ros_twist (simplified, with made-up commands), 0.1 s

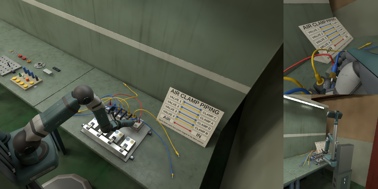R 676 3 103, 69 52 -50, 62 -78 4, 18, tips 17 24 107, 17 70 107, 6 44 75. Base. Camera 164 -644 1156, 48 53 -70, 79 -60 9

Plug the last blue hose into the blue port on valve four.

twist: {linear: {x: -0.039, y: -0.075, z: -0.016}, angular: {x: -0.17, y: 0.27, z: -0.01}}
gripper: {position: 0.018}
thumb: {thumb_x: 0.000, thumb_y: 0.000, thumb_z: 0.000}
index: {index_x: 0.000, index_y: 0.000, index_z: 0.000}
middle: {middle_x: 0.000, middle_y: 0.000, middle_z: 0.000}
cmd_vel: {linear: {x: 0.000, y: 0.000}, angular: {z: 0.00}}
